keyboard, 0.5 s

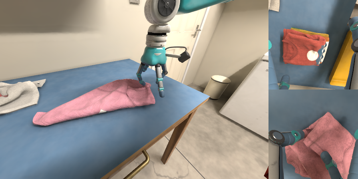R 64 171 300, 0 100 0, -98 0 -20, 41, tips 0 -27 123, 92 0 112, 0 27 123, -94 0 111. L -505 -73 -19, 0 100 0, 100 0 -3, 126, tips 0 73 123, 93 0 112, 0 -72 123, -93 0 112. Base. Head -29 34. Camera 246, 0 57 82, 100 0 0

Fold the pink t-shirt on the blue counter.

R> a1 f9 q1
